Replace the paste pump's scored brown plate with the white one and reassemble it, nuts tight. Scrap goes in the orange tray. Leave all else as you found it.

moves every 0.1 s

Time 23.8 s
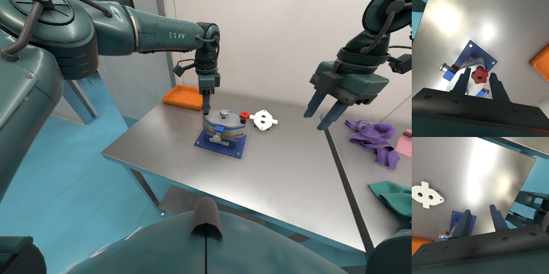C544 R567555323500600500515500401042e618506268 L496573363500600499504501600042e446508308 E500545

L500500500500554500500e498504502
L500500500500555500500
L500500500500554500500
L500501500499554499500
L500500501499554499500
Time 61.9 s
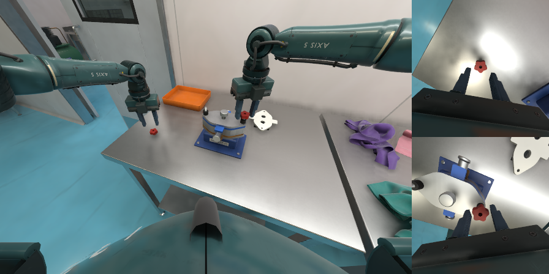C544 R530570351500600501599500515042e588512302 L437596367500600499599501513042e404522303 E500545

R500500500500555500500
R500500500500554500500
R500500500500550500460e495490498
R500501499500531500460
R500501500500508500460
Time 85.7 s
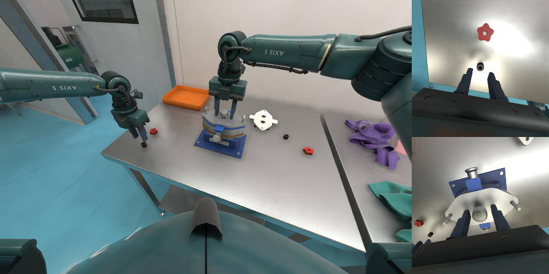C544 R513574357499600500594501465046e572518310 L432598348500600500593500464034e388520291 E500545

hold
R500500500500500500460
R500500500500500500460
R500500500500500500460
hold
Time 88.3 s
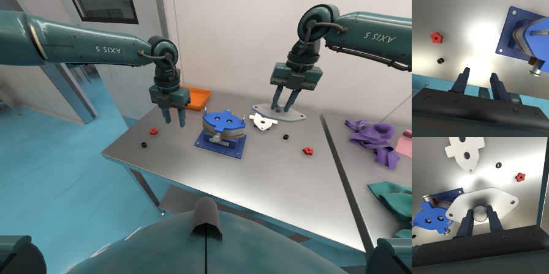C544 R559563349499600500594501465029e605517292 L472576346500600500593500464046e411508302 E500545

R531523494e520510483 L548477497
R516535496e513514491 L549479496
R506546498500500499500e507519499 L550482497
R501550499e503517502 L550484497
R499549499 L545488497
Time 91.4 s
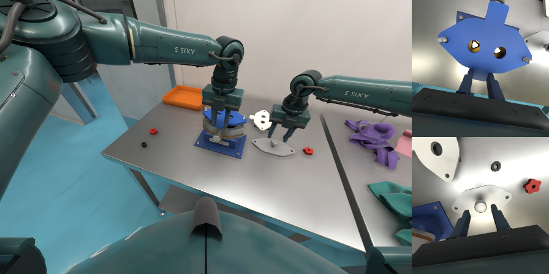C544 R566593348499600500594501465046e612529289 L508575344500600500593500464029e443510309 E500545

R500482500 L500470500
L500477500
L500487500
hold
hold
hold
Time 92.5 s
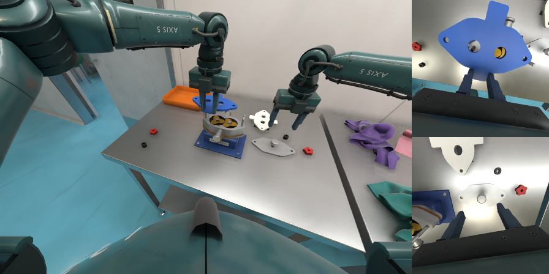C544 R564577348499600501599501485076e611523289 L497567352500600500593500464029e436507308 E500545

R472462505500481500534e482483513 L457500532
R462473506500481500500 L456500533501500500500
R456484508500482500500 L456501532
R452491509500482500500 L458505531
R451494508500482500500 L461513529
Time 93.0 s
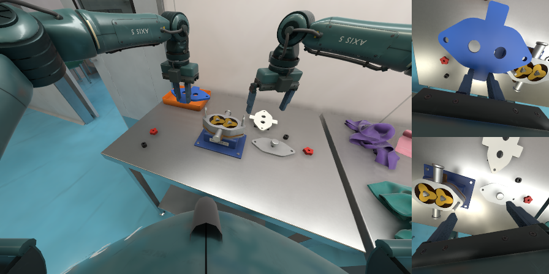C544 R544564352499600500598500520110e597516298 L474568369500600501593500464029e428512309 E500545

R450495508500482500500 L467527525
R450495509500482500500 L475539519
R453495508500482500500 L487548511
R458496507500482501500 L496551504e499520504
R469501505501481501500 L500549501501500500500e500520504
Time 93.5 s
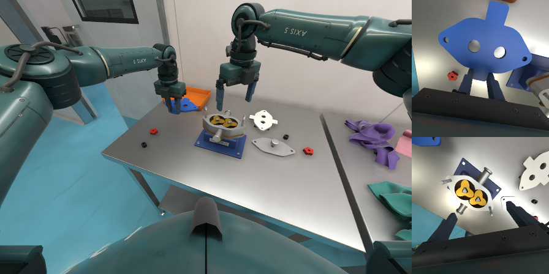C544 R521561355500600500587500549110e576515308 L462587378500600501593500464029e427524312 E500545

R481507503501482500500 L501544500e501520504
R492507502500486500500 L501532500
R497505501500491500500 L500520500
R500501500500496501500 L500507500
L500502500
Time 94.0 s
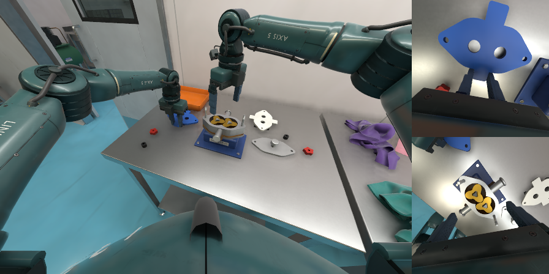C544 R513564357500600500572500569110e572517310 L462605378500600501593501464029e427532313 E500545

R500500500500500500500
hold
R500502500 L501500500
R501510499 L501506500
R501520499501500500500 L501512500
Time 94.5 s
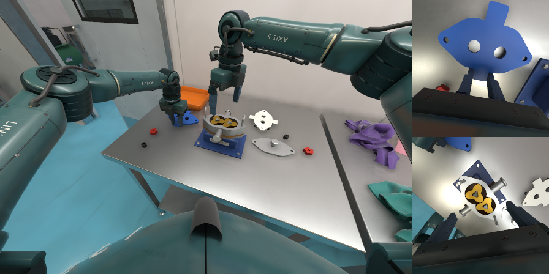C544 R513565357500600500572500570110e572518310 L462606378500600501593501464029e428532313 E500545

R500530500 L501512500
R500535500 L500507500
R500535500500499499500
R500533500e500511502 L500500500
R499524499
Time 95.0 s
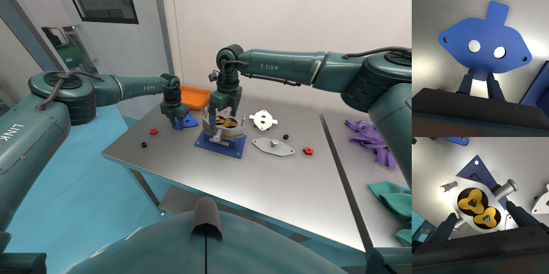C544 R513583357501600501571499570110e573525312 L463610378500600501593501464029e428534313 E500545

R500514499
R500506500 L500500500
hold
hold
R500499500500500500460 L500500500500500500517
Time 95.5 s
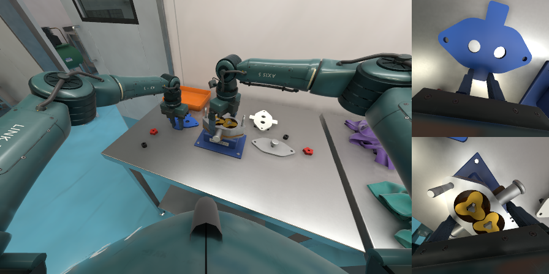C544 R513587357501600501571499570110e573527312 L463610378500600501593501464029e428534313 E500545

R500499500500500500460
R500500500500500500460
R500500499500500500460
R500500499500500500490
R500500499500501500490
R500499499500501500490 L500499500
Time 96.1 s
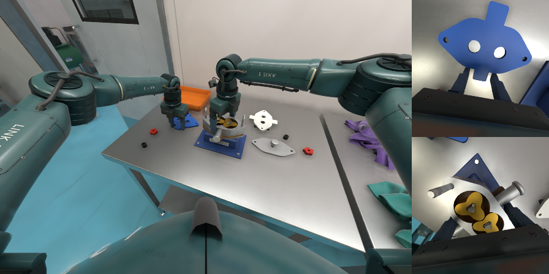C544 R513587357500600501571499571099e573527312 L463610378500600501593501464046e428534313 E500545

R500493499 L500490500
R500485499 L500480500
R500471499 L500475499
R500458499 L500478498
R500453499 L500486498
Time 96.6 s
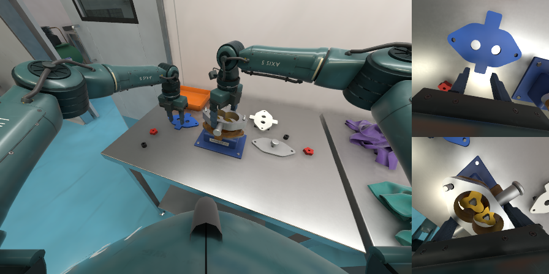C544 R513577356500600501571499571099e573523311 L463600378500600501593501464046e427530312 E500545

R500451499 L500495499
R500457499
R500465500
R500481500
hold
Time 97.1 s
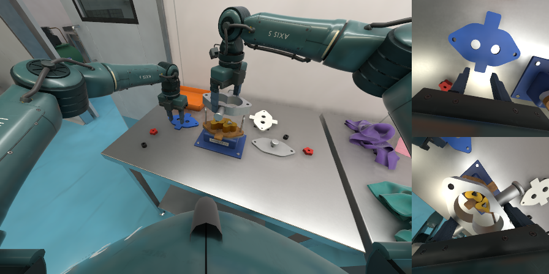C544 R513563356501600501571499570099e572516310 L463600378500600501593501464046e427529312 E500545

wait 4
L500499499
L500499498
hold
L499499499
hold
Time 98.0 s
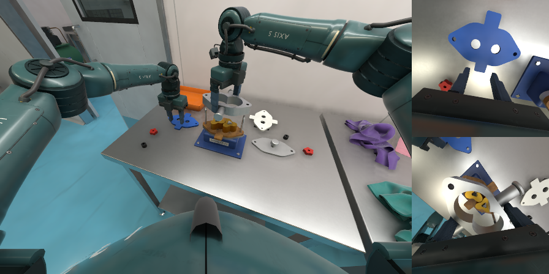C544 R513563357500600501571499570098e572516310 L463600377500600501593501464046e427529312 E500545

hold
R506495492 L502495498500505500522
R513495484 L504490498500511500500
R523495474 L506484497500516500500
R530496466500500499500 L508479495500518500500
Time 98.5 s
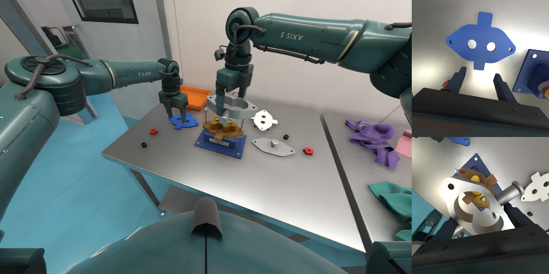C544 R519563350500600501571499570098e580516307 L464596377500600501587501451066e427527312 E500545

R534497461 L509473495500518500500
R535496460 L510469495500519500500
R535496460e540499473 L512469494499519500500
R534499461500499499500e538501471 L512470493499519500500
R533507462e534506472 L513470493500519500500
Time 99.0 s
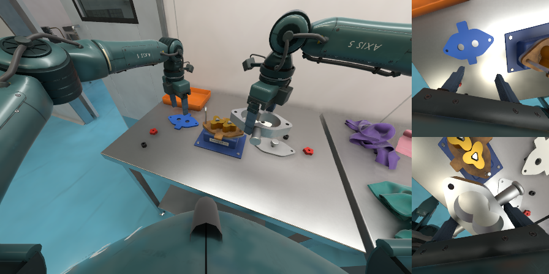C544 R537564330501600501571498571098e602516294 L470580374500600501565500424068e428520311 E500545

R530516466499500499500e532511473 L515471492500518500500
R525528471e526515477 L519474491500518500500
R520537476499500499500e520518482 L522478490500519500500
R516542481e515520486 L524484489500519500500
R513542485e511519489 L527490488500518500500
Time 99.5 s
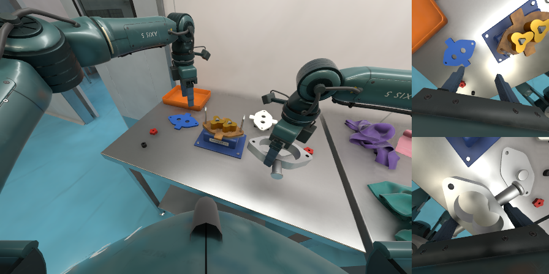C544 R550582316503600501571498571098e616525283 L480568370500600501535501406068e434514310 E500545

R509541488499499499500e507517494 L529493487500518500500
R505535492e502513499 L531493486500519500500
R502524496e500510501 L530494486499519500500
R500513498e500506501 L529494487499518500500
R500503499e500501500 L526496488500518500500
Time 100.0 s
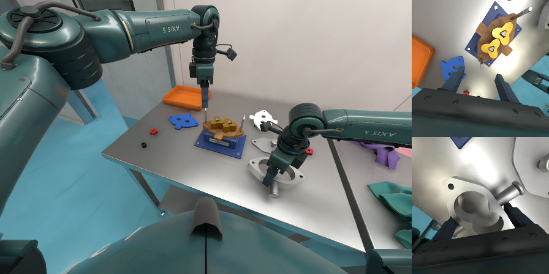C544 R553602313503600500570498571098e618533281 L497565363500600500501500400068e443513310 E500545

Re499497500 L522498490500518500500
L517501492500519499500
R499495500 L512504494500518499500
L506506497500514500500
L503505498500510500500
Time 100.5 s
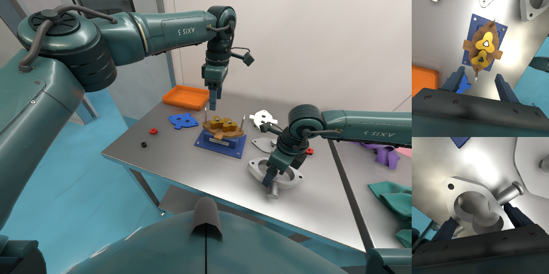C544 R553602313503600500570498571098e618532282 L505565359500600500469500405068e449514310 E500545

L501503499500505500500
hold
hold
hold
R500502499 L499509500
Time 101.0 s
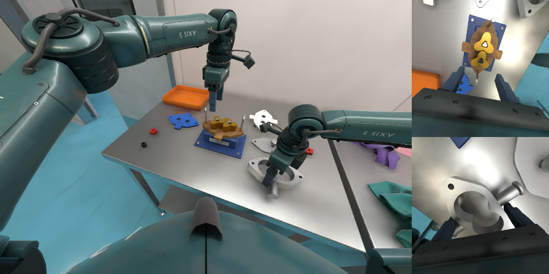C544 R553602313503600500570498571098e618533282 L506567359500600500465500406068e449515310 E500545

R499507499 L498520500
R499507499500501500500 L498530501
R499502500 L498534501
R500498499 L498534500500500499500
L499530500
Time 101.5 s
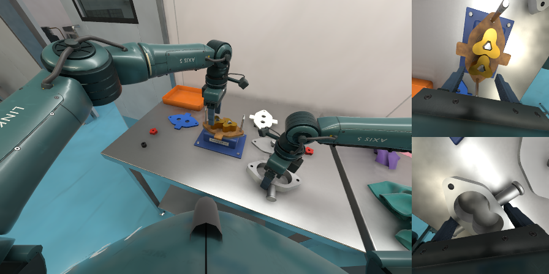C544 R553606313503600500571498571098e618534282 L505583360501600500465500406068e446522312 E500545

L499522500
L500514500
hold
L500501499
hold
R500500500500500500512 L500499499500500500460
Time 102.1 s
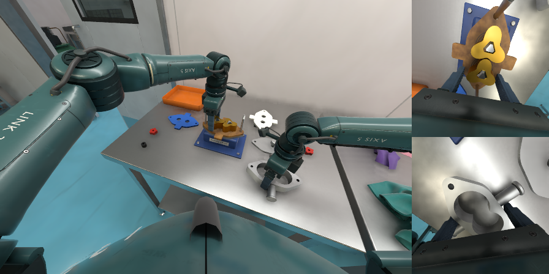C544 R553606312503600500571498571098e618534282 L505589360501600500465500406068e446525313 E500545

L500499499500500500460
L500500500500500500460
R500500499 L500500500500500500460
L500500500500500500490
L500500500500500500490
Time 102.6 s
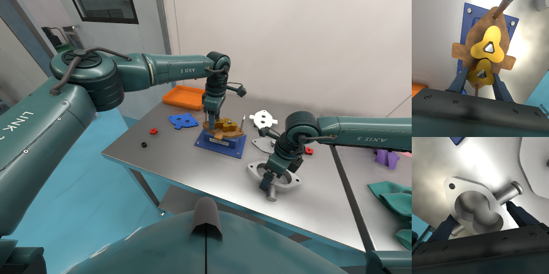C544 R553606313503600500571498571110e618534282 L505588360501600500465500406052e446525313 E500545

R500499499 L500497500500500500490
R500496500 L500491500
R500491500 L500480500
R500486500 L500470500
R500483500500502500500 L500464500
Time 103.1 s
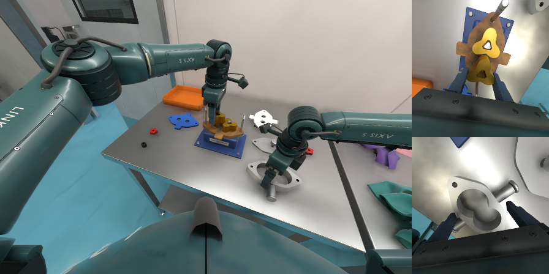C544 R553601313503600500571498570110e618533282 L505579360501600500465500406052e446522312 E500545

R500480500500505500500 L500463500e504480495
R500481500500509500500 L501467499
R500483500500514500500 L500472499
R500487499500514500500 L500482499
R500490500500511500500 L500491501
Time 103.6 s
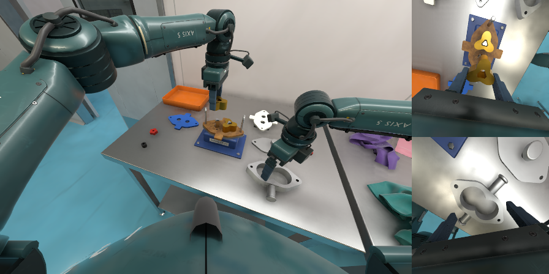C544 R553593313503600499582498556110e618530281 L505566360501600500465500406052e448515310 E500545

R500494500500507500500
L500499500
hold
hold
hold
R496494505500496500460 L490499499
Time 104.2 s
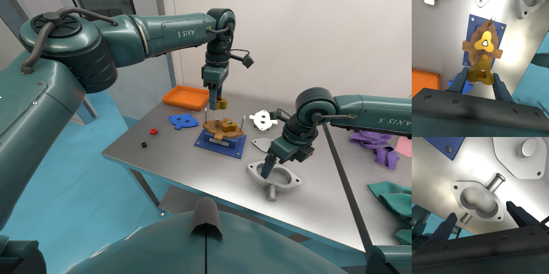C544 R553592313503600499586498551110e619530280 L505566360501600500465500406052e448515310 E500545

R491487511500492500460 L479498498
R484478518500490500460 L464498497
R479472524500488501500 L455498496
R476468527500487501500e477482522 L449499495
R476467528500488500500 L449502495
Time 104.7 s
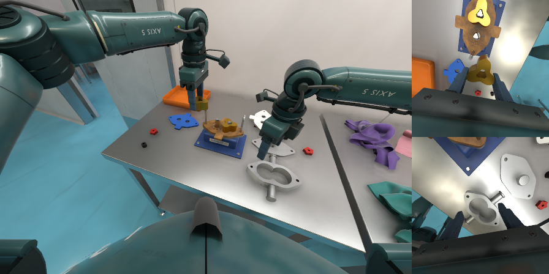C544 R544580323502600500574499567072e610524289 L486566358501600500465501406052e428512309 E500545

R476467529500488500500 L454513495e458502491
R475469529500487501500 L461525496
R473475532500487501500 L467535497
R471482535501487501500 L471542498
R469488537501488501500 L473544498
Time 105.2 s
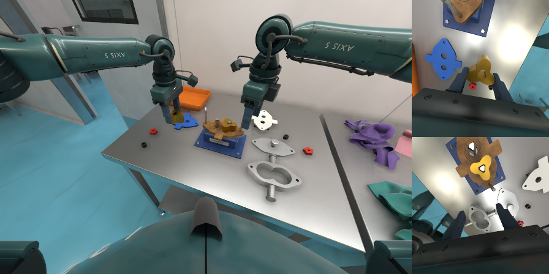C544 R530565339501600500557499582068e593517301 L465581356501600500465500406052e409518305 E500545

R469491537501488501500 L475544498
R473494532500487500500 L479541498
R479499525500488500500 L485537498
R487505516501491501500 L493525499e497509500
R494508508501493501500 L498515500
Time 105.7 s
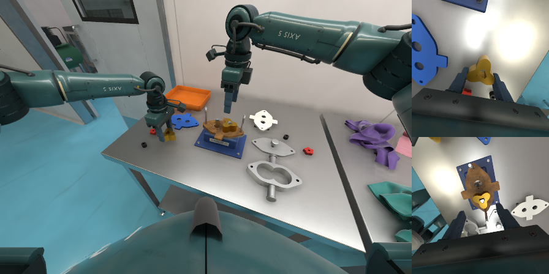C544 R517562354500600500538500593068e576518309 L455602354501600500465500406052e403528304 E500545

R499506503501496500500 L501505500
hold
hold
R500500499
R500501499 L500500500
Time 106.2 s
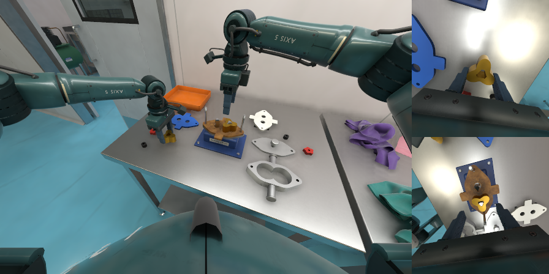C544 R516564355500600501534499594068e575518309 L456603355501600500465500406052e403528304 E500545

R500509500 L500505500500501500500
R500519500 L501511500
R500529500 L501511501
R500535499500500501500 L500507500
R500535499 L500502500
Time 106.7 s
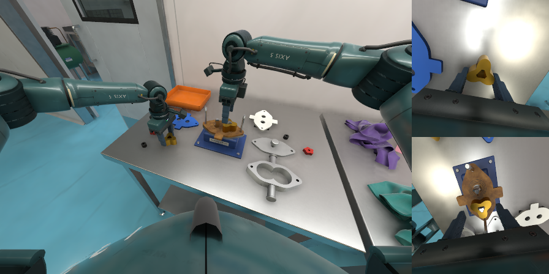C544 R516573355500600501534499594068e577524310 L456608355501600500464500407052e404530305 E500545

R500531499
R500523500
R500514500
R500506500
hold
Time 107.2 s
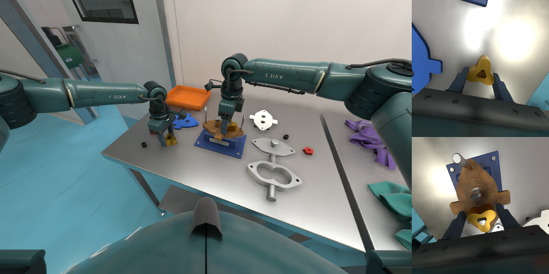C544 R516586355500600501534499594068e577529311 L456608355501600500464500407052e404531305 E500545

hold
R500500500500500500460 L501500500500500500516
R500500500500500500460
R500500500500500500460
R500500500500500500460
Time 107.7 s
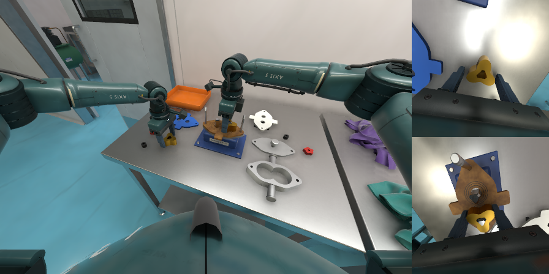C544 R516586356500600501534499594052e577529311 L456608355501600500464500407068e404531305 E500545

R499499499500500500490
R500499499500500500490
R500496499500500500490 L499498500
R500490499 L499495499
R499480499 L500491499
R500470499e498483498 L500487500
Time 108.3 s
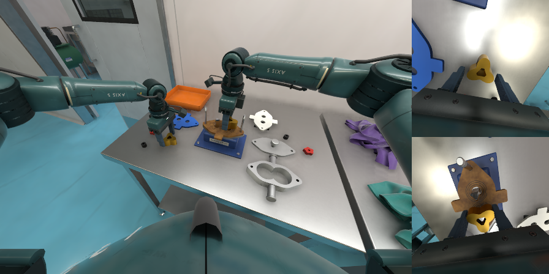C544 R516581355500600501535499594052e577527311 L456605355501600500464500407068e403530304 E500545

R500464499 L500484500500498500500
R500463500 L500481499500494500500
R500466501 L500481499500490500500
R500472500 L500483500500486500500
R500481500 L500487500500486500500
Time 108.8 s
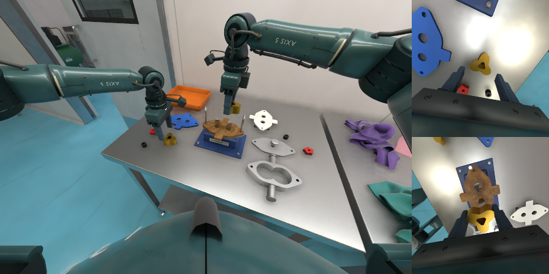C544 R516565355500600501534499594052e576519309 L456597355501600500477500403068e403525303 E500545

R500491500 L500491500500489500500
L500495500500494500500
L500498500
L500499500500499500500
hold
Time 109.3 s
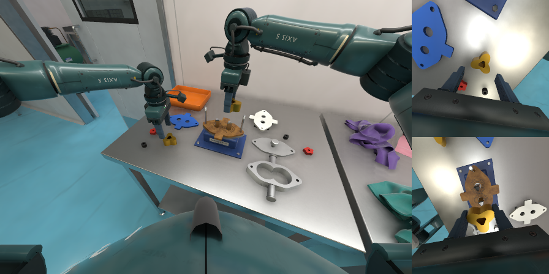C544 R516563355500600501534499594052e576518309 L456594355501600500488500401068e403524303 E500545

R500499500
R505499498 L502498499501498499478
R513499494 L505495499503493499500
R525498488 L510489499505488498500
R537498482 L515484498506484497500e499487496
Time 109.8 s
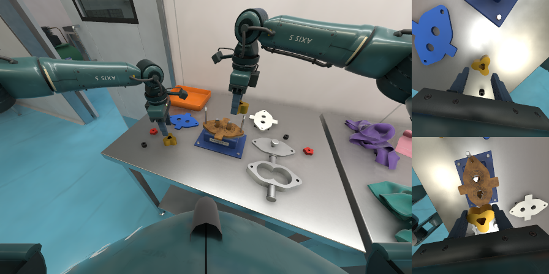C544 R524563352500600501534499594052e582518307 L459591354503600505501505400046e402523302 E500545

R545499478 L519480496507483496500e500485496
R547500477 L522476495507483496500e502484496
R547505478 L523473495507483495500e504484497
R545514478 L524473495506483494500e505484497
R543521479 L525474495506483493500
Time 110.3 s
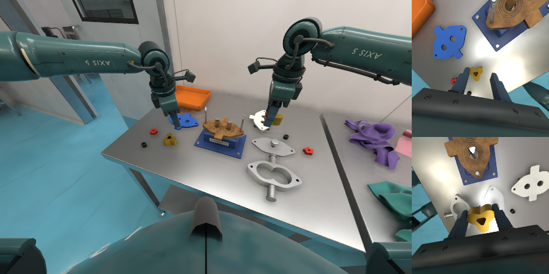C544 R549568340499600501534499594052e605521294 L471577352508598519534516407046e404514301 E500545

R542525480 L526475495506483493500
R541525480 L527478494506483493500
R542525479500501499500e528513465 L530482493505483493500
R542525479e526511462 L532486493505483492500
R541525480 L533489493505484492500
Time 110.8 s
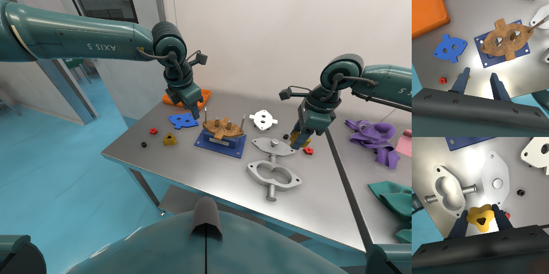C544 R571582329499600501535499594052e621529276 L487567349513594532563517424046e410506301 E500545

R542525480 L533490493505484491500
R542525480 L534489492505484490500
R536525482 L532490492505484490500
R527526486 L529492493505484490500e522487500
R517523492 L525495496505484489500
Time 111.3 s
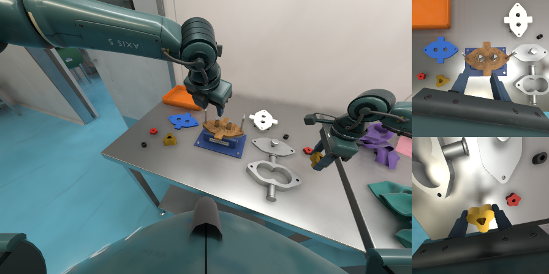C544 R589597321499600501535499594052e629537257 L504562345518587545584510447046e421501302 E500545

R507517497 L518499497504485489500
R501510499 L511503498503487490500
R499503500 L505505500503490492500
L502505500502494495500
L501502500
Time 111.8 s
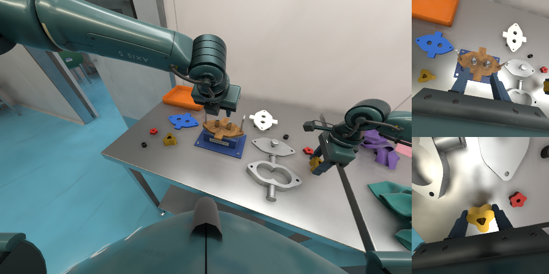C544 R590601320499600501535499594052e630538256 L508564345520582553593500464046e426500302 E500545

L500500500500500499500
hold
hold
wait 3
L500501501
hold
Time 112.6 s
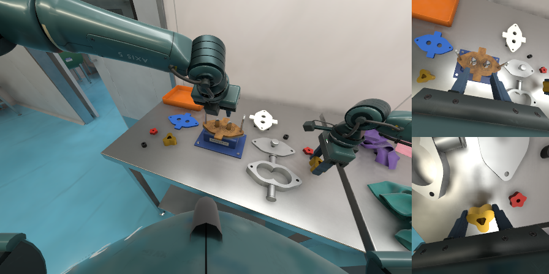C544 R590601320499600501535499594052e630538256 L508564345521582553593499464046e425500302 E500545

L500500500
hold
R500500500 L499501500
R500505500 L499508500
R500511500 L500518499
R500511500 L501527499
R500507500 L501532499
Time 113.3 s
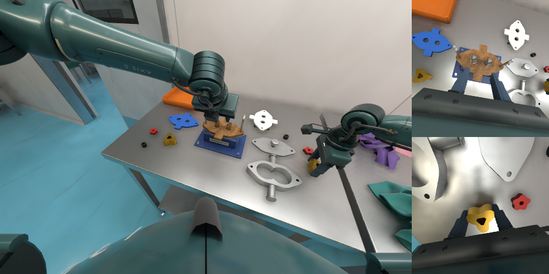C544 R590605320499600501535499594052e630538257 L508571345521582553593499464046e426503304 E500545

L500534499e508513508
R500499500 L500533499
L500531499
L500528499
R500499500 L500519500
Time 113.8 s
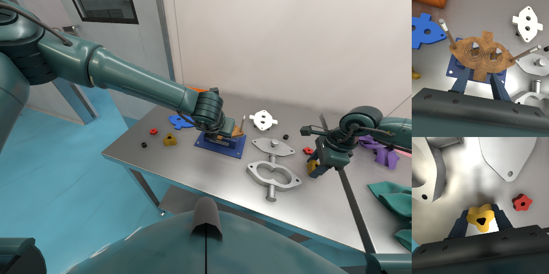C544 R590606320499600501535499594052e630538257 L509588344521582553593499464046e429511308 E500545

L500512500
L500505500
hold
L500500500
R500500500500499500516 L500500500500500500460
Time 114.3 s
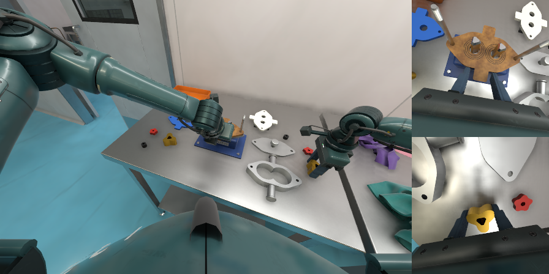C544 R590606320499600501535499594052e630538257 L509592344521582553593499464046e430513309 E500545

L500500500500500501460
R500500499500500500500 L500500500500500501460
L500500500500500500464
R500500500
hold
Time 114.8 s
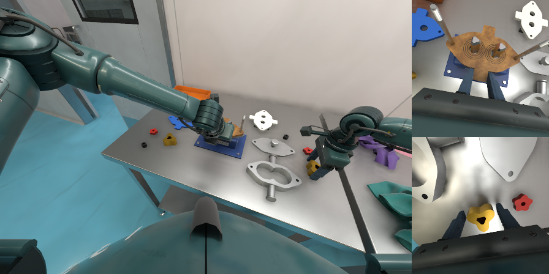C544 R590606320499600501535499594068e630538257 L509592344521582553593500464029e430513309 E500545

R500494500 L500496500
R500484500 L500489500
R499477505501500501500 L500478500e497485494
R497477513501500503500 L500469500e496480491
R495482527501500505478 L500464499e495480490
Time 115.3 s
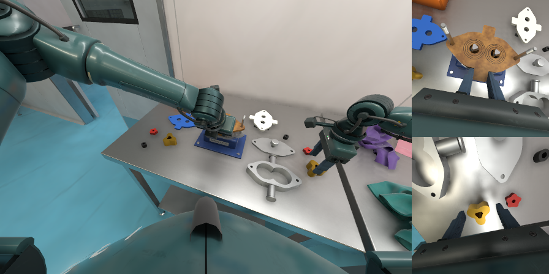C544 R590598323497600502535499594068e629537257 L509583344521583553593500464029e429508307 E500545

R493489542502500505500 L500463499e494482490
R491494552502500506500 L500466499
R491496556502499506500e482494541 L500470499
R491497556503499506500e478494543 L500479499
R491496557503500505500e475497541
